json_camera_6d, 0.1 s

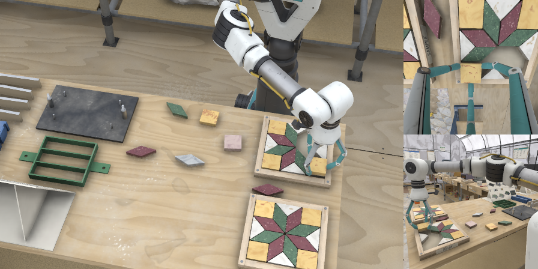R 339 89 1692, 1 61 79, 66 -60 45, 57, tips 0 -35 199, 31 18 199, -29 17 199. Base. Camera 1446, -1 -61 -79
{"arm": {"position": [0.339, 0.089, 1.692], "rotation": [-0.750, -0.521, 0.407, 0.662, -0.597, 0.453], "gripper": 0.057, "thumb": [0.000, -0.035, 0.199], "index": [0.031, 0.018, 0.199], "middle": [-0.029, 0.017, 0.199]}, "base": [0.000, 0.000, 0.000]}

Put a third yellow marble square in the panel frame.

{"arm": {"position": [0.339, 0.093, 1.697], "rotation": [-0.750, -0.521, 0.408, 0.662, -0.597, 0.454], "gripper": 0.042, "thumb": [0.000, -0.027, 0.198], "index": [0.020, 0.009, 0.197], "middle": [-0.022, 0.014, 0.197]}, "base": [0.000, 0.000, 0.000]}
